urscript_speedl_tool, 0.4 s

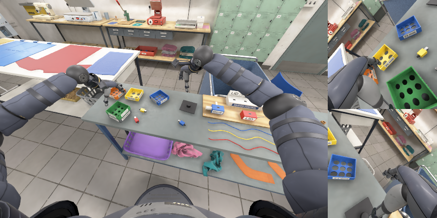R 114 374 524, 1 100 0, -19 0 98, 96, tips 15 -12 123, 21 106 124, 4 106 125, -13 107 122, -28 104 102. L -281 432 468, -3 100 -2, -47 -3 -88, 96, tips 15 17 120, 21 -111 121, 4 -112 122, -12 -112 119, -28 -109 99. Camera 1387, 0 75 66, 100 0 0

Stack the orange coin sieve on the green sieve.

speedl(in_tool([0.000, 0.000, 0.000, 0.00, 0.00, 0.00]), a=5) # right
rq_move(0) # right
set_thumb([0.000, 0.000, 0.000]) # right
set_index([0.000, 0.000, 0.000]) # right
set_middle([0.000, 0.000, 0.000]) # right
set_ring([0.000, 0.000, 0.000]) # right
set_little([0.000, 0.000, 0.000]) # right
speedl(in_tool([-0.168, -0.135, 0.008, 0.03, 0.03, -0.02]), a=5) # left
rq_move(0) # left
set_thumb([0.000, 0.000, 0.000]) # left
set_index([0.000, 0.000, 0.000]) # left
set_middle([0.000, 0.000, 0.000]) # left
set_ring([0.000, 0.000, 0.000]) # left
set_little([0.000, 0.000, 0.000]) # left
